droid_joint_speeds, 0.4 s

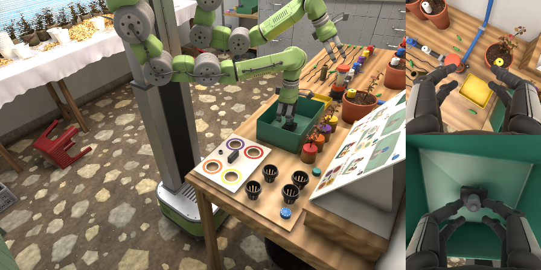R joints -40 15 55 28 139 120 -98, 478 140 75, 0 0 -100, 14 -99 0, 33, tips 19 -25 147, 18 25 146, -18 25 146, -18 -24 146. L joints 26 -19 85 60 143 113 -127, 548 427 253, 49 24 -84, 44 -90 1, 61, tips 19 39 147, 18 -39 147, -18 -39 147, -18 39 147. Torso joints 727. Base. Camera 803 -691 707, -55 55 -63, 77 63 -11

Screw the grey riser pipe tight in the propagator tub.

[0.00, 0.01, -0.02, 0.01, 0.00, 0.01, 0.06, 0.96, -0.002, 0.056, -0.020, 0.000, -0.074, -0.029, 0.000, -0.073, -0.028, 0.000, 0.074, -0.027, 0.00, 0.00, 0.00, 0.00, 0.00, 0.00, 0.00, 0.51, 0.000, 0.000, 0.000, 0.000, 0.000, 0.000, 0.000, 0.000, 0.000, 0.000, 0.000, 0.000, 0.000, 0.000, 0.000, 0.000]
